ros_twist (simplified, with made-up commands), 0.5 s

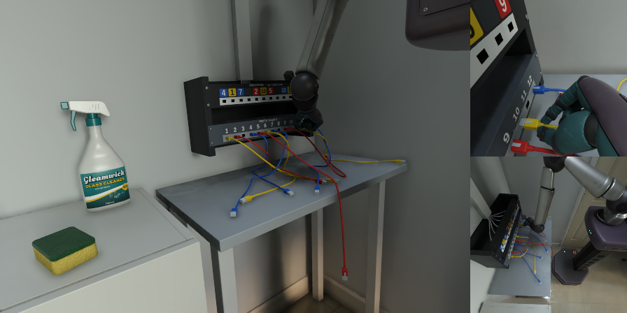R 593 -111 931, 70 -9 -71, -12 -99 0, 0, tips 15 39 124, 16 55 126, 7 43 71, -10 40 63, -21 39 57. Base. Camera -43 588 1031, 82 -53 -20, -56 -83 -8

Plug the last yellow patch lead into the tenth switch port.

twist: {linear: {x: 0.038, y: 0.006, z: 0.007}, angular: {x: 0.00, y: 0.00, z: 0.00}}
gripper: {position: 0.000}
thumb: {thumb_x: 0.002, thumb_y: 0.021, thumb_z: -0.010}
index: {index_x: 0.005, index_y: -0.020, index_z: -0.013}
middle: {middle_x: 0.000, middle_y: 0.000, middle_z: -0.008}
ring: {ring_x: 0.000, ring_y: 0.002, ring_z: -0.008}
little: {little_x: -0.001, little_y: 0.002, little_z: -0.007}
cmd_vel: {linear: {x: -0.001, y: 0.000}, angular: {z: -0.002}}
